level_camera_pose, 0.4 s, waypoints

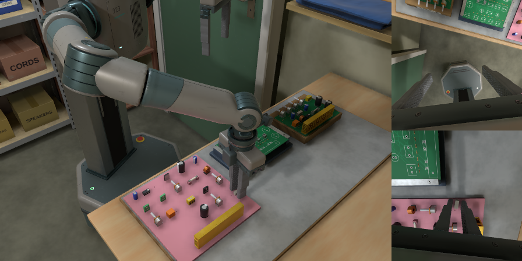R 96 718 619, 0 100 0, 51 0 -86, 22. L 53 488 1033, 0 100 0, -47 0 -88, 128. Base. Camera 753, -2 64 77, 100 2 0
R524679405500600500551500414022 L513622508500600500453500412128 B500500500

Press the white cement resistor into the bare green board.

R524680405500600500551500414000
